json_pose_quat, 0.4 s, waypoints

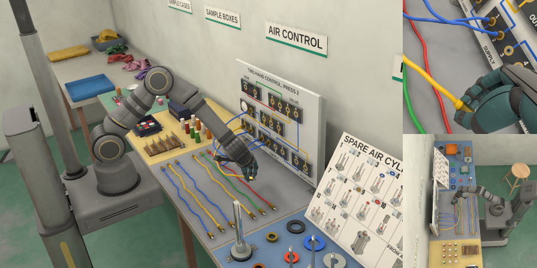R 490 -129 58, -1 1 -100, 85 53 -1, 9, tips 13 30 103, 17 51 104, 4 52 104. Base. Camera -78 -1133 881, 33 82 -48, 89 -43 -12
{"arm": {"position": [0.490, -0.129, 0.058], "rotation": [0.007, -0.483, -0.876, -0.001], "gripper": 0.009, "thumb": [0.013, 0.030, 0.103], "index": [0.017, 0.051, 0.104], "middle": [0.004, 0.052, 0.104]}, "base": [0.000, 0.000, 0.000]}

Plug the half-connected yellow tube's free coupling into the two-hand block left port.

{"arm": {"position": [0.449, -0.075, 0.145], "rotation": [-0.041, -0.306, -0.951, 0.012], "gripper": 0.000, "thumb": [0.015, 0.044, 0.099], "index": [0.017, 0.039, 0.100], "middle": [0.004, 0.048, 0.103]}}
